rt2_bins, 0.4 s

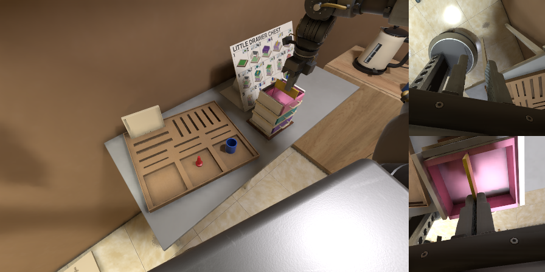R 490 -550 213, 0 0 -100, 21 -98 0, 3. L 399 385 347, 0 0 -100, 87 -50 0, 26. Base. Camera 118 -31 641, 55 -26 -79, -42 -91 0

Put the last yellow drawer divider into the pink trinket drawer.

0 129 128 123 131 129 128 254 128 128 128 128 128 128 195 128 128 128
